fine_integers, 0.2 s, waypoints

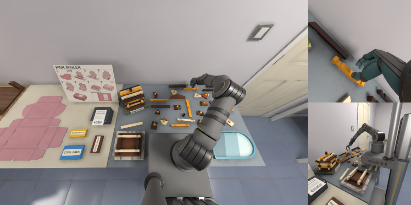R 614 -177 51, 0 0 -100, 100 3 1, 22, tips 13 22 105, 17 57 106, 4 56 105. Base. Head 0 58. Camera 9 158 745, 53 0 -85, 0 -100 0
61420,-17717,5127,21860,22536,80,2191,1299,2197,10452,1737,5663,10558,382,5632,10533,0,0,0,-3,10135

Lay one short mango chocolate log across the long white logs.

61108,-17343,3567,21953,22411,249,2106,1307,2172,10455,1831,5738,10561,384,5639,10529,1,-7,1,-23,10076
